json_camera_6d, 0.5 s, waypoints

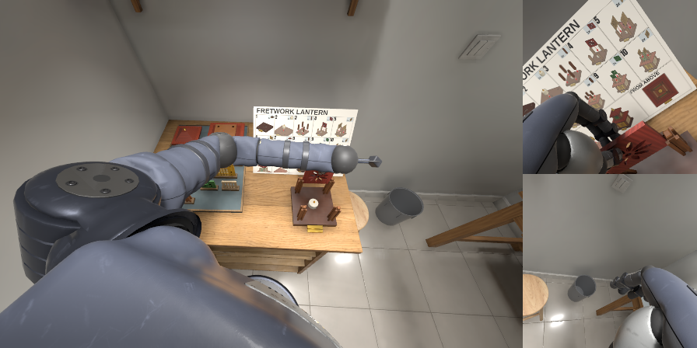R 513 3 281, 0 56 83, 57 -68 46, 96, tips 15 -12 123, 21 106 124, 4 106 125, -13 107 122, -28 104 102. L 215 -15 705, -2 55 83, -3 83 -55, 1, tips 14 -39 124, 23 -55 125, 6 -55 125, -10 -43 56, -22 -41 51. Base. Head 35 56. Camera 766, 0 -56 -83
{"right": {"position": [0.513, 0.003, 0.281], "rotation": [-0.818, -0.477, 0.321, 0.575, -0.678, 0.457], "gripper": 0.096, "thumb": [0.015, -0.012, 0.123], "index": [0.021, 0.106, 0.124], "middle": [0.004, 0.106, 0.125], "ring": [-0.013, 0.107, 0.122], "little": [-0.028, 0.104, 0.102]}, "left": {"position": [0.215, -0.015, 0.705], "rotation": [0.999, 0.040, -0.001, -0.034, 0.834, -0.551], "gripper": 0.001, "thumb": [0.014, -0.039, 0.124], "index": [0.023, -0.055, 0.125], "middle": [0.006, -0.055, 0.125], "ring": [-0.010, -0.043, 0.056], "little": [-0.022, -0.041, 0.051]}, "base": [0.000, 0.000, 0.000], "head": [0.613, 0.978]}

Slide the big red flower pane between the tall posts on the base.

{"right": {"position": [0.513, 0.003, 0.282], "rotation": [-0.818, -0.477, 0.321, 0.575, -0.678, 0.457], "gripper": 0.096, "thumb": [0.015, -0.012, 0.123], "index": [0.021, 0.106, 0.124], "middle": [0.004, 0.106, 0.125], "ring": [-0.013, 0.107, 0.122], "little": [-0.028, 0.104, 0.102]}, "left": {"position": [0.216, 0.024, 0.761], "rotation": [0.999, 0.042, 0.001, -0.034, 0.836, -0.547], "gripper": 0.000, "thumb": [0.014, -0.051, 0.120], "index": [0.022, -0.049, 0.123], "middle": [0.006, -0.047, 0.121], "ring": [-0.010, -0.044, 0.056], "little": [-0.021, -0.041, 0.052]}, "base": [0.000, 0.000, 0.000], "head": [0.610, 0.977]}
